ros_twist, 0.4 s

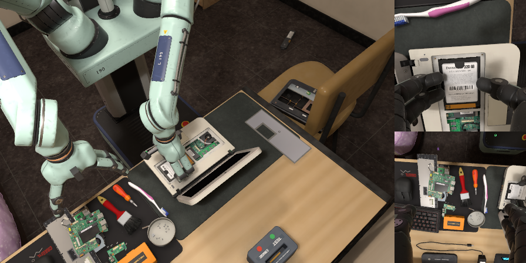R 624 -428 235, 0 0 -100, 0 100 0, 152, tips 0 -92 177, 15 90 178, -15 90 178. L 607 -188 35, -2 0 -100, -100 2 2, 54, tips 0 39 166, 15 -38 167, -15 -38 167. Camera 1094 -397 958, -48 31 -82, 64 77 -8

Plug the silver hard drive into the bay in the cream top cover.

right_twist: {linear: {x: 0.000, y: 0.000, z: 0.000}, angular: {x: 0.00, y: 0.00, z: 0.00}}
right_gripper: {position: 0.152}
right_thumb: {thumb_x: 0.000, thumb_y: 0.000, thumb_z: 0.000}
right_index: {index_x: 0.000, index_y: 0.000, index_z: 0.000}
right_middle: {middle_x: 0.000, middle_y: 0.000, middle_z: 0.000}
left_twist: {linear: {x: 0.002, y: 0.000, z: 0.019}, angular: {x: 0.00, y: 0.00, z: 0.00}}
left_gripper: {position: 0.057}
left_thumb: {thumb_x: 0.000, thumb_y: 0.001, thumb_z: 0.004}
left_index: {index_x: 0.000, index_y: -0.003, index_z: 0.003}
left_middle: {middle_x: 0.000, middle_y: -0.003, middle_z: 0.003}
